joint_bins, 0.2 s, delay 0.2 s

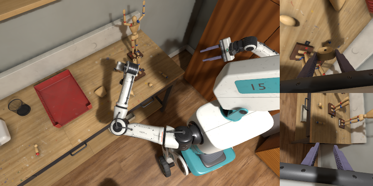R joints 89 64 -59 121 95 -73 -44, 476 -157 225, 50 50 -71, 79 8 61, 50. L joints 74 58 -51 100 60 -85 -3, 610 360 150, 62 5 -78, 44 80 40, 60. Torso joints 318. Base. Camera -29 505 1040, 43 -19 -88, -36 -93 2

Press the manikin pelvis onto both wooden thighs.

128 128 128 128 128 128 128 99 141 123 118 135 118 126 71 100 128 128 128 128
